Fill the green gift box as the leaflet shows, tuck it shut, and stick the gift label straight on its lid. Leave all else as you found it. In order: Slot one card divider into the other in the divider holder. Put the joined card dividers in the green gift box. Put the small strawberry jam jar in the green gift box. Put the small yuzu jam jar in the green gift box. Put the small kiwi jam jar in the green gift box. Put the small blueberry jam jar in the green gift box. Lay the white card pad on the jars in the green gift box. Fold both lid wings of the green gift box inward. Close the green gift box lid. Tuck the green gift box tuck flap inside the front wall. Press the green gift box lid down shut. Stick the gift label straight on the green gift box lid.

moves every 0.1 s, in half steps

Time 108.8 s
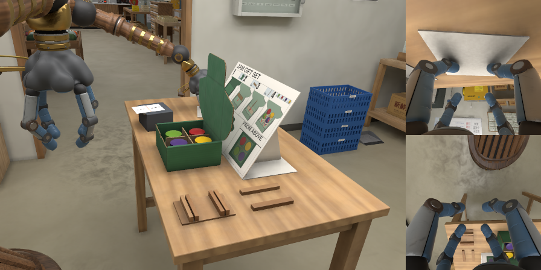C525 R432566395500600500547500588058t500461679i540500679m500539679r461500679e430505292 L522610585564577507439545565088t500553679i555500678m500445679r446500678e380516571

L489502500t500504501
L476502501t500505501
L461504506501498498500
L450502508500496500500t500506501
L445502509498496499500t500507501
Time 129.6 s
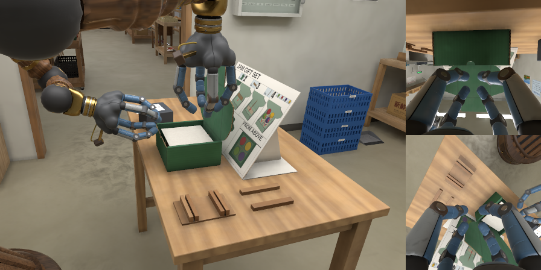C525 R506557430500600509472491596040t500470679i529500679m500530679r470500679e456498333 L464587471591532525459566563036t500528679i527500678m500473679r473500679e353578546

R542476557508444495500e519494561 L515436561511528521500e508416595
R544480553508446495500 L531432574513534527500e487422589
R541482548507448494500 L536432574514536529500m500499500e473446565
R535486542507450494500 L534436569513536528500e481452550
R531490536506452496500 L532442562511536526500e494448543
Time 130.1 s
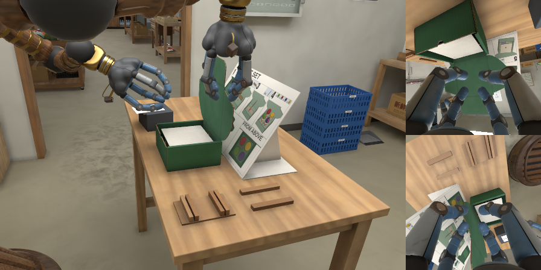C525 R517553444497599514431488571040t500470679i529500679m500530679r470500679e460496349 L470573487586550506466549580040t500530679i530500679m500471679r471500679e350561566

R529492530504458495500 L535446559513536527500e510446536
R525494525504466495500 L536450557515538527500e525448525
R515496517503476497500 L535454554514540529500e538438523
R506496507503488497500 L537454555514542531500e553406529
L539454554516542532500
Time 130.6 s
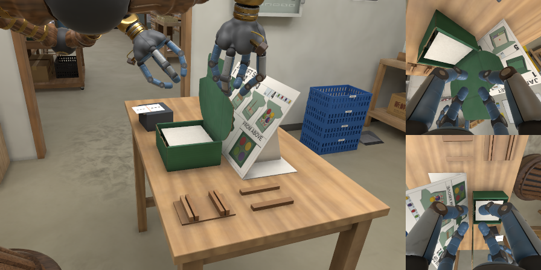C525 R523551452494598517411487543040t500470679i529500679m500530679r470500679e462495359 L480559504564575484490529595040t500530679i530500679m500470679r471500679e357542575

L539456549518542532500
L540462546518542532500
L545472539516542532500
L548482531516542532500
L548492525516540530500
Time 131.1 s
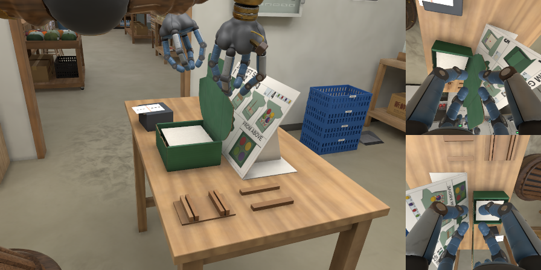C525 R523551451495598517411488544040t500470679i529500679m500530679r470500679e461495358 L492552517529593477524516596040t500530679i530500679m500470679r471500679e378513573

L547496518517536528500e595422432
L539498515515530523500e582434431
L528496511511522517500e565458437
L510498506507512509500e537482461
Le515498482
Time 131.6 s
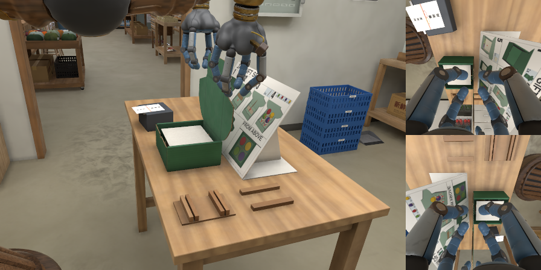C525 R524551451494598517411487544040t500470679i529500679m500530679r470500679e461495358 L501552521504598482545514588040t500530679i530500679m500470679r471500679e396499559

hold
hold
L498500499
hold
R499500497 L500500496
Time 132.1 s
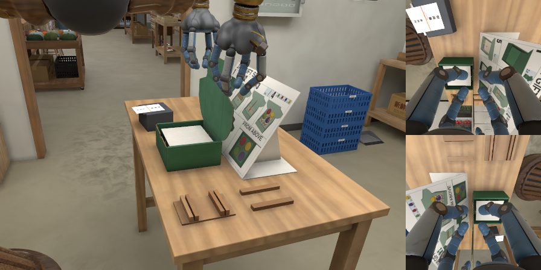C525 R523551451495598517411487544040t500470679i529500679m500530679r470500679e461495358 L500552521505598483545513588040t500530679i530500679m500470679r471500679e396499559

hold
hold
hold
R497514501498500499500 L497514497501498498500
R496532505 L497532492
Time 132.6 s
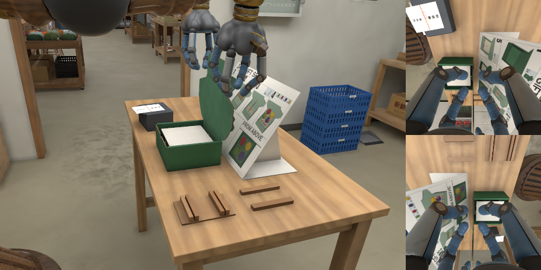C525 R524553451495598517411488544040t500470679i529500679m500530679r470500679e461496358 L501553520506598484544512589040t500530679i530500679m500470679r471500679e396500559

R495546509 L499546491e505522491
R495550509 L501550492
R495544507500500500500 L499544491
R494534504 L499532491
R496518500 L498518495
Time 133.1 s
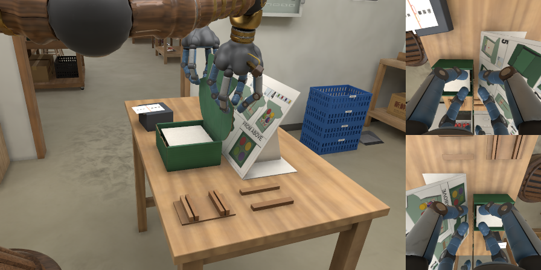C525 R523565453494599516411488544040t500470679i529500679m500530679r470500679e461503360 L501565518506598484544512589040t500530679i530500679m500470679r471500679e396506558

hold
hold
Rt500503500i497500500m500498500r503500500 Lt500498500i497500500m500503500r503500500
Rt500505500i495500500m500495500r505500500 Lt500495500i495500500m500506500r505500500
Ri495500500r505500500 Lr505500500
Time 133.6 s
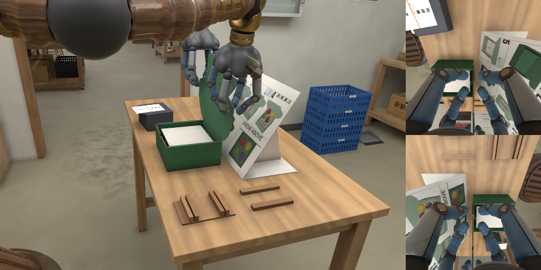C525 R523566453494599516411488544036t500473679i527500679m500528679r472500679e461503360 L501566518506598484544512589036t500528679i528500679m500472679r473500679e396507558

Rt500505500i494500500m500495500r506500500 Lt500495500i495500500m500506500r506500500
Rt500505500i494500500m500495500r506500500 Lt500495500i495500500m500506500r506500500
Rt500505500i494500500m500495500r506500500 Lt500495500i495500500m500506500r506500500
Rt500505500i494500500m500495500r506500500 Lt500495500i495500500m500506499r506500499
Rt500505500i494500500m500495500r506500500 Lt500495500i495500500m500506499r506500499
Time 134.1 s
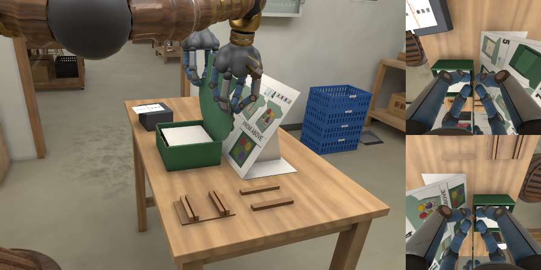C525 R523566453494599516411488544023t500480679i520500679m500522679r480500679e461503360 L501566518506598484544512589021t500520679i522500679m500480679r480500679e396507558

Rt500505500i494500500m500495500r506500500 Lt500495500i495500500m500506500r506500500
Rt500505500i494500499m500494500r506500499 Lt500495500i494500500m500505500
Rt500505500i493500499m500494500r507500499 Lt500495500i494500500m500505500r505500500
Rt500505500i498500499m500494500r502500499 Lt500495500i494500499m500501499r501500499
Rt500500499m500496499 Lt500499500i498500499m500502499r502500499
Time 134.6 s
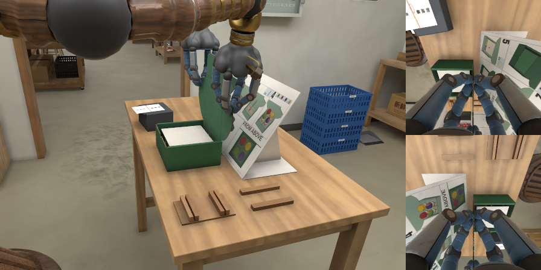C525 R523566453494599516411488544008t500487680i514500680m500515680r486500680e461503360 L501566518506598484544512589008t500514680i514500680m501486680r486500680e396507558

Rt500503497i493499496m500494496r507500496 Lt500497497i494500496m499507496r507500496
Rt500506496i488499494m499491494r511500494 Lt500494496i490501494m499512494r511500495
Rt500507496
Rr510501495 Lt500494497
hold
Rt500506497
Lr509499495
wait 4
R496496500 L496496500
hold
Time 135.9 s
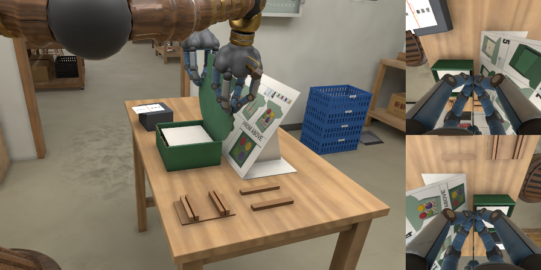C525 R523566453494599516411488544006t500487679i513500679m500513679r488499679e461503360 L501566518506598484544512589006t500513679i513500679m501487679r488500679e396507558

L496496500
L496496500
hold
R494496498500502500500 L496496500501498498500
R489496496501512498500 L489496496501488496500
R481496495501524496500i490498495e497504480 L481496493501476496500
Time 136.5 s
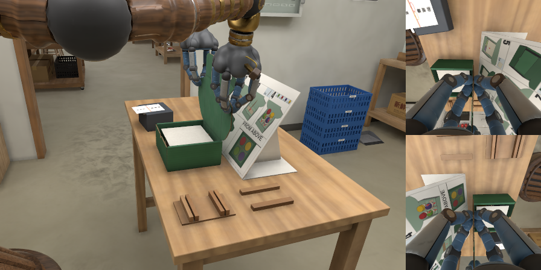C525 R522566453495599516412488545006t500487679i513500679m500513679r488500679e461504358 L501566518507598484543512590006t500513679i513500679m501487679r488500679e394508560

R472496494502534494500e493502463 L475498488500464494500
R466498493505544493500e492508459 L470498484501456492500
R464498495505548493500e493510463 L469500481499454491500i492501496m497510495r508498496
R462500498507546494500e493512469 L471500480498452493500e478514517
R465500502506546496500e493514478 L474502479498452493500e485510511
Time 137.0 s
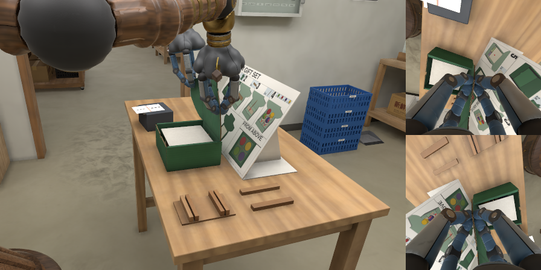C525 R514567452510598519438491578007t500486679i513499680m502513679r489499679e459505345 L493567514520598491502509600007t500514679i513501679m502488679r489500679e386511567

R468500505508548497500e496512488 L476502478497452492500e489512506
R467502509508548497500i490500494m496493496r508501496e498512495 L478502474496454494500
R468502511508546497500e498514499 L480502475496454494500
R470502512507546498500e500514506 L482504474496452494500t500492496i493499496m496509495r507498496
R472502513507548498500e501516513 L485504473494452493500
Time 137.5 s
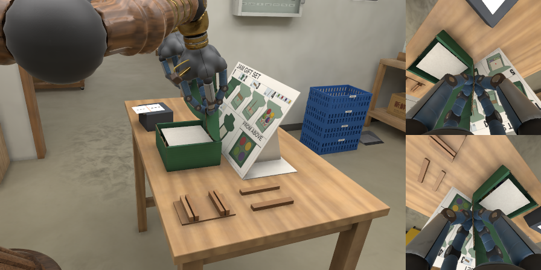C525 R508567453521596519474487596007t500486679i512499679m501513678r488499679e458508341 L489568509529596498462513592007t500514679i513501679m502488679r488500679e383514569

R473502515508548497500e502514516 L487504472494454493500
R476502519509546499500e503516520 L491504473494454493500
R479502520509546499500e504516527 L494504472494452493500
R482502519509546499500e505516532 L497502473493452495500
R481502521509546499500e505516536 L499502474493454495500
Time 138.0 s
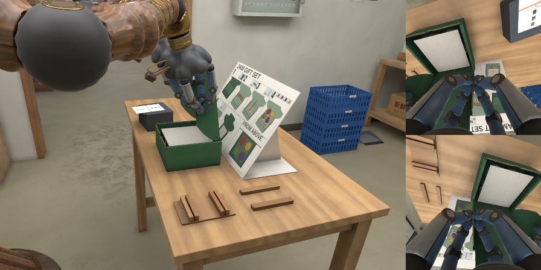C525 R501568458531594514523478595006t500487679i512500679m500513679r488499679e458511346 L486569501533594508424522561006t500513679i513500679m501487679r488500679e386519565

R482504519509544499500m498493496r510501494e504516534 L499504476494456493500
R478508513509532493500 L492510477499468487500
R473514503509518482500 L483516483503480480500
R470522495509508476500 L475522488507492475500
R467528492509502471500i491497495 L469528490509498471500i493501497m495509495
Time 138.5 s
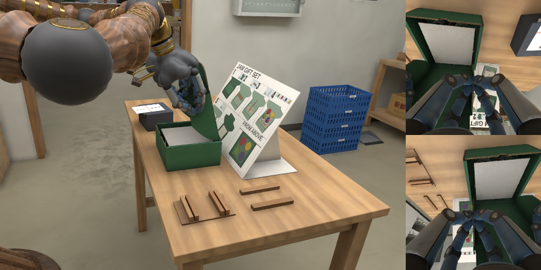C525 R496571460545588514544465583006t500487678i512500679m500513679r488500679e457517346 L483572497544588517415535539006t500513679i513500678m501487679r488500679e386526563

R468530490509498471500 L471532491511502472500
R469532490507494471500 L472534494513504473500
R475534488505494470500e484530475 L474534496513506471500
R476536489505494470500e484530475 L475536497513508471500
R478538490505494470500e482536480 L477538498515506473500
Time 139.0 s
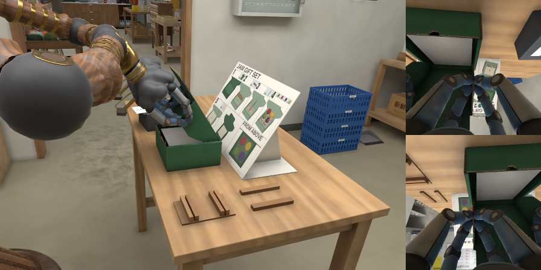C525 R490578457565573521530450581006t500487679i512500679m500513679r488499679e453526338 L477579495565572523427551546006t500513679i512500679m501487679r488500679e375536567

R479540492506494468500e482540486 L480540497515504473500
R482540491506496468500 L484540498513502471500
R483538494505498470500 L484540496513502473500e480532497
R487534495506498474500 L488534498511502476500e487524495
R491526496505498481500t500505497i493498496m499495497r507501496 L492526499507502481500t500495497i495501498m497507496r506498497
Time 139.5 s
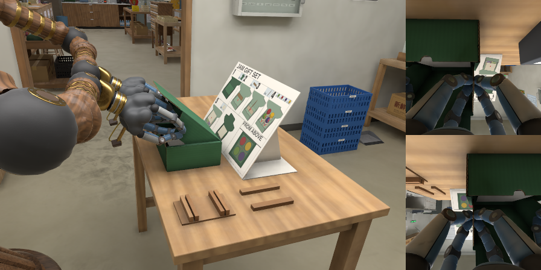C525 R486588455583548528510438578006t500487679i512500679m500513678r488499679e448537335 L472589494583548529445562556006t500513679i512500679m500487679r488500679e369544567

R494516498502500490500t500502499i498499499m500498499r503500499 L496516500504500489500t500498499i498500499m499503499r502499499
Rt500499500i501500500m500501500r499500500 Lt500501500i501500500m500499500r499500500
Rt500498500i501500500m500501500r499500500 Lt500502500i501500500m500499500
Rt500498500i502500500m499502500r498500500 Lt500502500i502500500m500498500r498500500
Rt500497500i502500500m499503500r497500500 Lt500503500i502501500m499497500r497500500
